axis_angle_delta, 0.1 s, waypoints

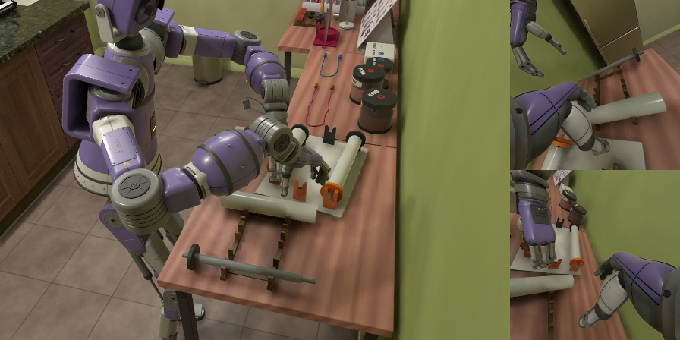R 464 -227 234, 0 0 -100, 78 63 0, 83, tips 15 -2 124, 21 95 125, 4 95 125, -13 96 122. L 392 -47 133, -1 -1 -100, -17 99 0, 69, tips 15 -4 124, 21 -89 125, 4 -89 125, -13 -89 121. Base. Camera 409 -1053 954, -5 77 -64, 100 6 -1

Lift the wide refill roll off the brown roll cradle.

right position: 0.1 0.0 0.0; rotation: -0.44 0.01 0.90 0.5; gripper: 8.3; thumb: 0.0 -0.1 0.0; index: 0.0 0.0 0.0; middle: 0.0 0.0 0.0; ring: 0.0 0.0 0.0
left position: -0.6 -2.7 -0.4; rotation: 0.00 -0.02 -1.00 9.5; gripper: 6.9; thumb: 0.0 0.0 0.0; index: 0.0 0.0 0.0; middle: 0.0 0.1 0.0; ring: 0.0 0.0 0.0
base: 0.0 0.0 0.0
